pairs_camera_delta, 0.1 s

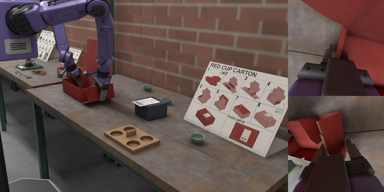R -240 -9 1486, -24 79 56, 55 58 -59, 68. L -408 -66 1756, 23 77 59, 64 34 -69, 26. Base. Camera 509, 2 -95 -31

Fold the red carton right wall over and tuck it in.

R: position x=-3 y=+18 z=+13 rotation rx=+6.5 ry=-0.8 rz=+4.5 | L: position x=+1 y=+5 z=+5 rotation rx=+0.6 ry=+0.2 rz=-0.4 | base forward=+0 left=+0 turn_left=+0.0
